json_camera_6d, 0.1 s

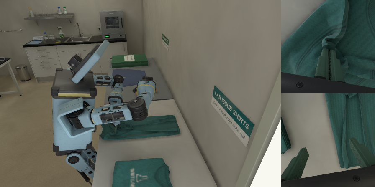R 36 103 1298, -4 88 47, -10 -48 87, 81. L -213 308 1482, 0 88 47, -60 -37 70, 2. Base. Camera 1042, -3 -87 -50
{"right": {"position": [0.036, 0.103, 1.298], "rotation": [-0.994, 0.012, -0.112, -0.104, -0.477, 0.873], "gripper": 0.081}, "left": {"position": [-0.213, 0.308, 1.482], "rotation": [-0.796, 0.279, -0.537, -0.605, -0.374, 0.703], "gripper": 0.002}, "base": [0.000, 0.000, 0.000]}

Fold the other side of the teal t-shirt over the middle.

{"right": {"position": [0.037, 0.103, 1.298], "rotation": [-0.994, 0.012, -0.112, -0.104, -0.477, 0.873], "gripper": 0.081}, "left": {"position": [-0.212, 0.302, 1.482], "rotation": [-0.804, 0.269, -0.530, -0.594, -0.372, 0.713], "gripper": 0.003}, "base": [0.000, 0.000, 0.000]}
